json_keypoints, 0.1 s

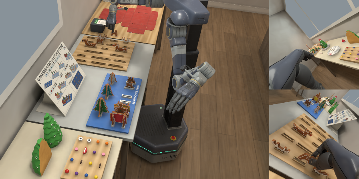R 334 -488 912, 0 0 -100, 38 93 0, 0, tips 15 38 126, 16 55 127, 6 43 69, -10 41 61, -22 40 55. L 233 696 1170, 39 27 -88, -73 -49 -48, 96, tips 15 12 123, 21 -106 124, 4 -106 125, -13 -107 122, -28 -104 102. Base. Camera 694 1597 2128, -20 -72 -66, -97 22 6
{"right": {"points": [333.5, -487.7, 1032.3, 329.9, -497.0, 912.3, 337.4, -478.4, 912.3], "thumb": [15.1, 37.5, 125.5], "index": [16.2, 54.9, 126.5], "middle": [6.2, 43.5, 68.6], "ring": [-9.9, 40.7, 61.0], "little": [-21.7, 40.4, 55.4]}, "left": {"points": [185.9, 663.5, 1274.9, 190.9, 667.9, 1141.8, 275.2, 725.0, 1197.4], "thumb": [15.1, 12.1, 123.1], "index": [21.1, -105.7, 124.2], "middle": [4.0, -106.2, 125.3], "ring": [-12.5, -106.9, 121.5], "little": [-28.1, -104.4, 102.2]}, "base": [0.0, 0.0, 0.000]}

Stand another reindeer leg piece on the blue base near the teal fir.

{"right": {"points": [333.8, -487.3, 1032.2, 330.0, -496.7, 912.2, 337.6, -478.2, 912.2], "thumb": [16.5, 46.0, 123.3], "index": [17.3, 47.6, 124.6], "middle": [6.2, 43.5, 68.5], "ring": [-10.0, 40.8, 60.7], "little": [-21.4, 40.4, 55.4]}, "left": {"points": [185.9, 663.7, 1274.9, 191.0, 668.0, 1141.8, 275.3, 725.1, 1197.4]}, "base": [0.1, 0.0, 0.000]}
